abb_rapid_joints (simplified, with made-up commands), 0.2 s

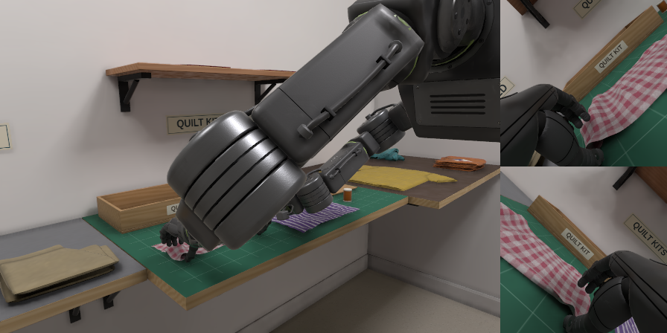R joints 56 3 -109 83 -12 -78 108, 500 102 24, 47 6 -88, 87 11 48, 38, tips 12 14 105, 18 65 106, 3 65 105, -11 65 102, -23 67 92. L joints 5 61 -43 104 -34 -27 95, 498 308 24, 47 -5 -88, -87 10 -48, 36, tips 12 -14 105, 18 -64 106, 3 -63 106, -11 -64 103, -23 -65 92. Torso joints 774. Base. Camera -119 656 336, 73 -65 -19, -67 -75 -2
T_ROB_R: MoveAbsJ [55.7,3.2,-108.5,83.4,-12.5,-77.6,107.5], v10, fine, tool0;
T_ROB_R: g_MoveTo 38.2;
T_ROB_R: Set_thumb [12.4,14.2,104.6];
T_ROB_R: Set_index [17.7,64.8,105.5];
T_ROB_R: Set_middle [3.1,65.1,105.1];
T_ROB_R: Set_ring [-10.7,65.1,102.2];
T_ROB_R: Set_little [-22.9,67.2,92.0];
T_ROB_L: MoveAbsJ [5.0,61.0,-43.4,103.6,-33.5,-26.6,94.8], v10, fine, tool0;
T_ROB_L: g_MoveTo 36.4;
T_ROB_L: Set_thumb [12.2,-14.4,104.5];
T_ROB_L: Set_index [18.1,-63.6,105.8];
T_ROB_L: Set_middle [3.3,-63.3,105.6];
T_ROB_L: Set_ring [-10.6,-63.5,102.5];
T_ROB_L: Set_little [-23.3,-65.4,91.9];
Set_torso [774.1];
Set_base [0.0,0.0,0.0];

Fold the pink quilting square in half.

T_ROB_R: MoveAbsJ [55.1,6.5,-103.5,91.0,-11.1,-80.5,101.4], v200, fine, tool0;
T_ROB_R: g_MoveTo 70.2;
T_ROB_R: Set_thumb [12.4,-10.8,101.6];
T_ROB_R: Set_index [17.7,72.9,105.5];
T_ROB_R: Set_middle [3.1,73.2,105.1];
T_ROB_R: Set_ring [-10.7,74.1,102.2];
T_ROB_R: Set_little [-22.8,75.2,91.8];
T_ROB_L: MoveAbsJ [7.8,66.4,-46.6,110.7,-24.5,-31.2,90.4], v150, fine, tool0;
T_ROB_L: g_MoveTo 67.3;
T_ROB_L: Set_thumb [12.2,7.6,101.5];
T_ROB_L: Set_index [18.1,-72.9,105.7];
T_ROB_L: Set_middle [3.3,-73.2,105.5];
T_ROB_L: Set_ring [-10.6,-73.5,102.5];
T_ROB_L: Set_little [-23.3,-74.3,91.8];
Set_base [-0.1,0.1,0.0];
